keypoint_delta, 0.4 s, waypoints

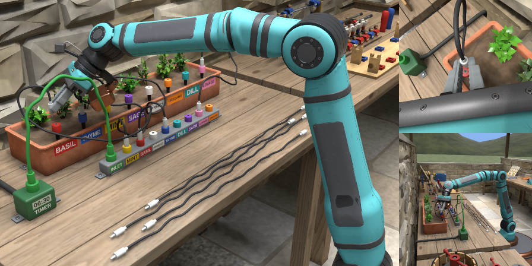R -383 552 1218, -65 71 -26, -37 0 93, 12. Camera 1527, 0 46 89, 100 -1 0

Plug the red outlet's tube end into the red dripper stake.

R509515495495500512504500489
